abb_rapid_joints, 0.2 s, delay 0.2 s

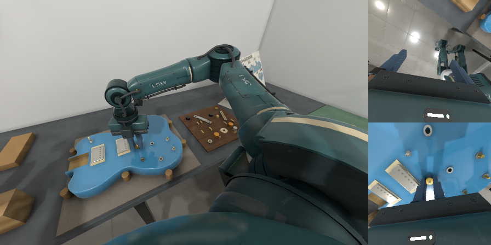R joints 106 38 -108 106 -80 79 -77, 440 -145 60, 0 0 -100, -61 -79 -1, 18. L joints 19 137 7 107 142 -100 17, 279 369 339, 0 0 -100, 0 -100 0, 110. Torso joints 339. Base. Head -43 39. Camera 91 -59 420, 56 -53 -63, -69 -73 0
T_ROB_R: MoveAbsJ [106.3,38.1,-108.1,106.2,-79.8,78.7,-77.0], vmax, fine, tool0;
T_ROB_R: g_MoveTo 17.6;
T_ROB_L: MoveAbsJ [18.8,136.7,6.7,106.8,141.8,-100.4,16.5], vmax, fine, tool0;
T_ROB_L: g_MoveTo 110.0;
Set_torso [339.0];
Set_base [0.0,0.0,0.0];
Set_head [-43.4,39.1];

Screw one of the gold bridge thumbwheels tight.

T_ROB_R: MoveAbsJ [108.6,37.5,-111.0,106.3,-78.4,76.8,-22.5], vmax, fine, tool0;
T_ROB_R: g_MoveTo 0.0;
T_ROB_L: MoveAbsJ [18.8,136.7,6.7,106.7,141.9,-100.5,16.5], vmax, fine, tool0;
Set_torso [338.1];
Set_base [-0.2,0.2,0.0];
